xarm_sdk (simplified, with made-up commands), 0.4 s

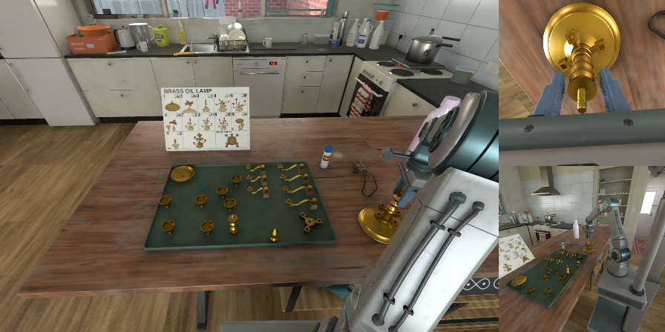R 451 -313 1039, 0 0 -100, 96 -28 0, 41. Base. Camera 8 149 1543, 76 0 -65, -1 -100 0
arm.set_servo_cartesian([451.2, -312.5, 1039.1, 179.9, 0.0, 73.5])
arm.set_gripper_position(313)
base.move(0.0, 0.0, 0.0)

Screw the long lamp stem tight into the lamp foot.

arm.set_servo_cartesian([450.9, -312.9, 1038.9, 180.0, 0.0, 122.8])
